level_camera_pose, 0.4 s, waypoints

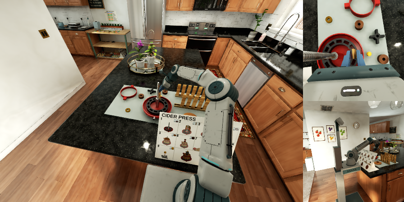R 67 546 695, -50 85 14, 23 -3 97, 18. Base. Head 11 44. Camera 714, 0 70 72, 100 0 0
R517636424450585514523497597018 B500500500 E500500

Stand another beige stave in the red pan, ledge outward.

R518626423451585518530497595018
